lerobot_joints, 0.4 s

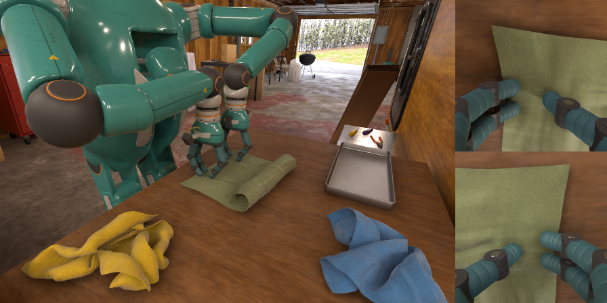R joints 62 34 -68 117 63 -95 -90, 313 -46 817, -1 0 -100, -100 -1 1, 16, tips 0 -17 145, 12 16 146, -12 16 146. L joints 93 44 -103 121 -105 62 101, 317 84 818, 1 0 -100, 100 1 1, 21, tips 0 20 145, 12 -18 146, -12 -18 147. Torso joints 483. Base. Camera 655 -511 1138, -47 78 -41, 85 53 3
{"right_j1.pos": 62.2, "right_j2.pos": 34.1, "right_j3.pos": -68.4, "right_j4.pos": 117.3, "right_j5.pos": 62.7, "right_j6.pos": -95.3, "right_j7.pos": -89.8, "right_grip.pos": 13, "right_thumb_x.pos": 0.0, "right_thumb_y.pos": -17.5, "right_thumb_z.pos": 144.8, "right_index_x.pos": 11.5, "right_index_y.pos": 16.2, "right_index_z.pos": 146.0, "right_middle_x.pos": -11.5, "right_middle_y.pos": 16.0, "right_middle_z.pos": 146.0, "left_j1.pos": 92.7, "left_j2.pos": 43.6, "left_j3.pos": -103.2, "left_j4.pos": 121.5, "left_j5.pos": -105.3, "left_j6.pos": 62.3, "left_j7.pos": 100.8, "left_grip.pos": 16, "left_thumb_x.pos": 0.0, "left_thumb_y.pos": 19.6, "left_thumb_z.pos": 145.4, "left_index_x.pos": 11.5, "left_index_y.pos": -18.2, "left_index_z.pos": 146.4, "left_middle_x.pos": -11.5, "left_middle_y.pos": -18.1, "left_middle_z.pos": 146.5, "t1.pos": 483.4, "forward.pos": 0.0, "left.pos": 0.0, "turn_left.pos": 0.0}

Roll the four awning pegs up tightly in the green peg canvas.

{"right_j1.pos": 62.2, "right_j2.pos": 34.1, "right_j3.pos": -68.6, "right_j4.pos": 117.2, "right_j5.pos": 62.6, "right_j6.pos": -95.2, "right_j7.pos": -89.9, "right_grip.pos": 6, "right_thumb_x.pos": 0.0, "right_thumb_y.pos": -12.5, "right_thumb_z.pos": 145.5, "right_index_x.pos": 11.5, "right_index_y.pos": 11.3, "right_index_z.pos": 146.7, "right_middle_x.pos": -11.5, "right_middle_y.pos": 10.8, "right_middle_z.pos": 146.7, "left_j1.pos": 92.6, "left_j2.pos": 43.6, "left_j3.pos": -103.3, "left_j4.pos": 121.5, "left_j5.pos": -105.6, "left_j6.pos": 62.3, "left_j7.pos": 101.0, "left_grip.pos": 19, "left_thumb_x.pos": 0.0, "left_thumb_y.pos": 19.1, "left_thumb_z.pos": 145.3, "left_index_x.pos": 11.5, "left_index_y.pos": -22.3, "left_index_z.pos": 148.7, "left_middle_x.pos": -11.5, "left_middle_y.pos": -22.6, "left_middle_z.pos": 148.0, "t1.pos": 482.8, "forward.pos": 0.0, "left.pos": 0.0, "turn_left.pos": 0.0}
